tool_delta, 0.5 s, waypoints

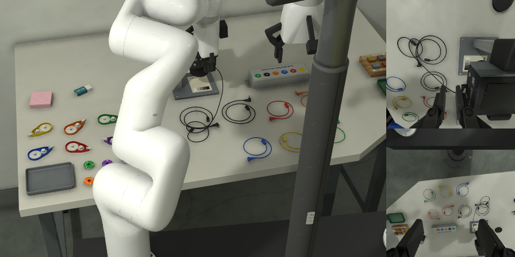R 246 869 1259, 0 100 0, -99 0 -11, 89. L 37 1041 1474, 6 100 5, -22 -3 97, 18. Camera 1191, 0 66 75, 100 1 0

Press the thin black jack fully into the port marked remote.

R500500500 L497431465500500500571
